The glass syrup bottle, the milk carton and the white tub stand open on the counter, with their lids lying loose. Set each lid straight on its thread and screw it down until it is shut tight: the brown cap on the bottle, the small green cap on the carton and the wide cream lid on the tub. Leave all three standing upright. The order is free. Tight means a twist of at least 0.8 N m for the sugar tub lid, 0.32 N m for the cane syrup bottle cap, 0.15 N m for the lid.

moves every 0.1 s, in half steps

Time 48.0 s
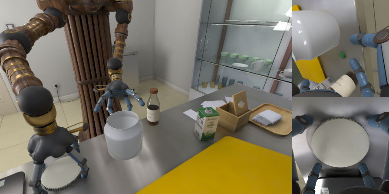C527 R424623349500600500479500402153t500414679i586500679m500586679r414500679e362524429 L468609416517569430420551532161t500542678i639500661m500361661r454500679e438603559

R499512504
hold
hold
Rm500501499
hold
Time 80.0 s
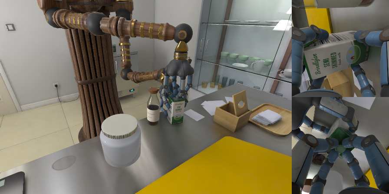C527 R538589430500600500505500400021t500480677i519500677m500520677r480500677e440509467 L538612433513538408426565517084t500553677i551504678m493449677r449497678e458609571

R495502503501596498500
R494502505501596498500
R493502502500596500500
R493502502500596500500
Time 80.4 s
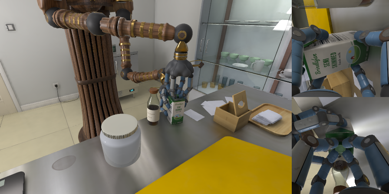C527 R538589430500600500437500422021t500480677i519500677m500520677r480501677e440509467 L538612433513538408426565517084t500553677i551504678m493449677r449497678e458609571

R494502505500596500500
R494502505500596500500
R493502504500596500500
R493502504500596500500
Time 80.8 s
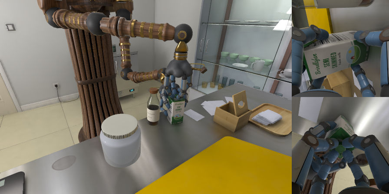C527 R538589430500600500401500484021t500480677i519500677m500520677r480501677e440508467 L538612433513538408426565517083t500553677i551504678m493449677r449497678e458609571

R494502505501596498500
R494502505501594498500
R493502502500594500500
R494502505502596501500
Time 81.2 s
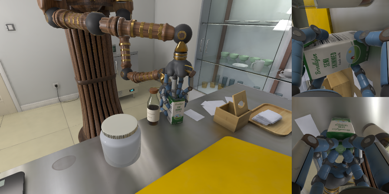C527 R538589430500600500415500553021t500480677i519500677m500520677r480501677e440508466 L538612433513538408426565517084t500553677i551504678m493449677r449497678e458609571

R494502505502596501500
R494502505500596500500
R494502505500596500500
R493502504500596500500
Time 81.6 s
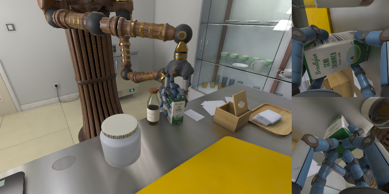C527 R538589430500600500472500596020t500480677i519500677m500520677r480501677e440508467 L538612433513538408426565517084t500553677i551504678m493449677r449497678e458609571

R493502504500596500500m499472482
R494502505501596498500
R494502505501596498500
R495502503502596501500
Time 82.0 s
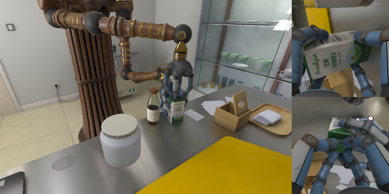C527 R538589430500600499543501590021t500480677i520498677m502520677r480502677e439508466 L538612433513538408426565517084t500553677i551504678m493449677r449497678e458609571

R494502505502594501500
R494502505500578500500i473505483m495472482r527495483
R494502505501560498500i473508483m492471482r526493484 Lt499481494r527520488
R494502505501550498500i472510482m490472482r525491484
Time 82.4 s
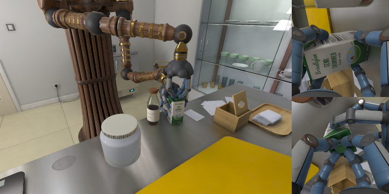C527 R538589430500600499583500555020t500481677i520495677m505520677r481505676e440508466 L538612433512538408426565517083t500553677i551504678m493449677r449497678e458609571

R495502503500544500500
R495502503502534501500t501520488i472511482m489472482r525490484
R494502505501526498500m488472482r526488483
R494500505501516498500i473513482m486472482r526486483
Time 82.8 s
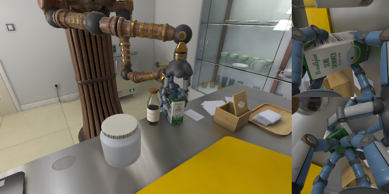C527 R538589430500600500593500536019t500481677i519494677m506519677r481507676e439508466 L538612433512538408426565518084t500553677i551504678m494449677r449496678e458609571

R495500503500508500500t501520487i474515482r526484483
hold
Rt501520488i474517483m485472482r526483483
Rt501517490i477515486m487476485r525490485
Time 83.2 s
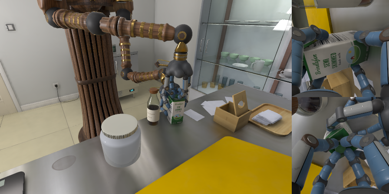C527 R538589430500600500594500535019t500481677i519495677m506520677r481506676e440508466 L538612433512538408426565518084t500552677i551504678m493449677r449496678e458609571

R495500503500494500500t500507496i490504495m496490495r510496495
R495498503500482500500t500499500i500499500m501500500r500499500
R495498503501476498500t500499500i501500500m500501500r499499500
R494496505501476498500t500499500i501501500m499502500r499499500
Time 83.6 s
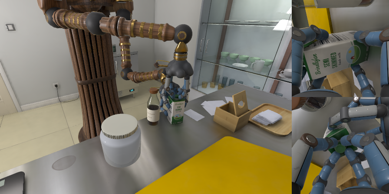C527 R538589430500600500588500548023t500478677i521493677m507521677r479507677e440508466 L538612433512538408426565517083t500553677i551504678m493449677r449497678e458609571

R494496505500484500500t500499499i502501499r498500499
R495498503t500496500i505501500m499504500r496499500
Rt500491501i510504501m497509501r490496501
Rt500489502i509505502m496509502r491495502
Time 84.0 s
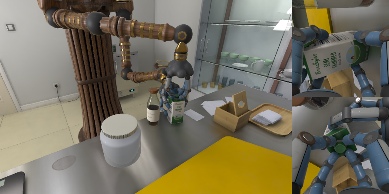C527 R538589430500600500585500552036t500472678i527496678m504527678r472504677e440508466 L538612433513538408426565517083t500552677i551504678m493449677r449497678e458609571

Rt500494501m496506501
R493494502i503502501m497503501r497497501 Lt499481494i472479488
R493476502
R493456502i501501500
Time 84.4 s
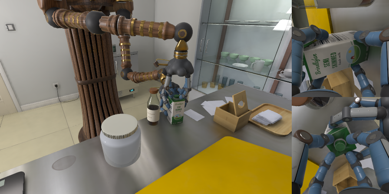C527 R538586430500600500585500552044t500468679i532499679m501531679r468500678e439507466 L538612433513538408426565517083t500552677i551504678m493449677r449497678e458609571

R495434503m499501500
R494422505
R494428505 L498494501t499481494
R493448502 L498492499t499481494
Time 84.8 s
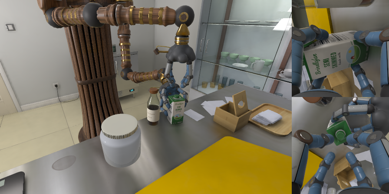C527 R538571430500600499585500552045t500468679i532500679m500532679r468500679e438499464 L538612433513538408426565517083t500552677i551504678m493449677r449497678e458609571

R495470503 L503490497t499481494
R495488503 L507488490t499481494
L517488480t499481494
L526488470t499481494
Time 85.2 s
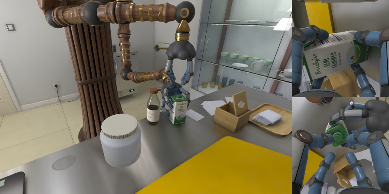C527 R538569430500600500585500552045t500468679i532500679m500532679r468500679e439497465 L541610429513538408426565517083t500552677i551504678m493449677r449497678e459608567

L538490459t499481494
L542494452t499481494
L547494449t499481494e523458419
L547494449t499481494e526454422
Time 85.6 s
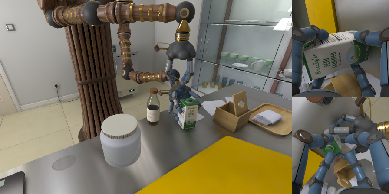C527 R538569430500600500585500552045t500468679i532500679m500532679r468500679e438497465 L552610418512537408426565517083t500552677i551504678m493449677r449497678e463601551

L547494449t499481494
L546494451t499481494
L540496458t499481494
L532498464t499481494
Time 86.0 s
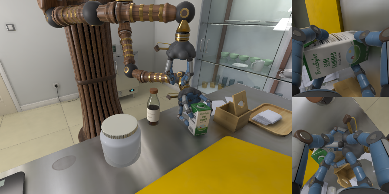C527 R538569430500600500585500552045t500468679i532500679m500532679r468500679e438497465 L562610407512538408426565517083t500552677i551504678m493449677r449497678e470591539

L522502475t499481494
L512502487t499481494
L504502495t499481494
L498500499t499481494
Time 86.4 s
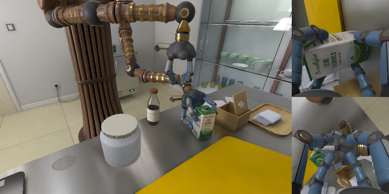C527 R538569430500600500585500552045t500468679i532500679m500532679r468500679e438497464 L565611404513538408426565517083t500552677i551504678m493449677r449497678e474588535

L498500501t499481494
Lt499481494
Lt499481494
Lt499481494
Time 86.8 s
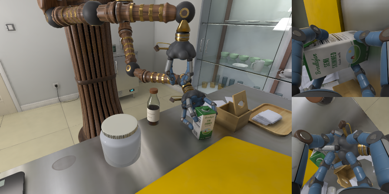C527 R538569430500600500585500552045t500468679i532500679m500532679r468500679e438497465 L565612404513538408426565517083t500552677i551504678m493449677r449497678e474588535

Lt499481494
Lt499481494
Lt499481494
L495496503t499481494
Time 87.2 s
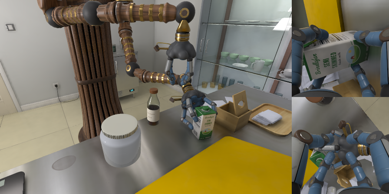C527 R538569430500600500585500552045t500468679i532500679m500532679r468500679e438497465 L565612404513538408426565517083t500552677i551504678m493449677r449497678e474588535

Lt499481494
L496496501t499481494
Lt499481494
Lt499481494
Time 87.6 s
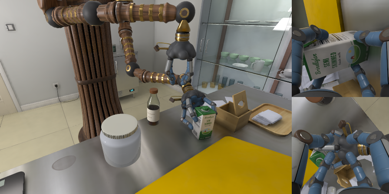C527 R538569430500600500585500552045t500468679i532500679m500532679r468500679e438497465 L565612404513538408426565517083t500552677i551504678m493449677r449497678e474588535

Lt499488497i481491493m512516495r518508494
Lt500498500i497498500m502503500r503502500
Lt500501500i501500500m500499500r499500500
Lt500501500i501499500m501499500r499501500
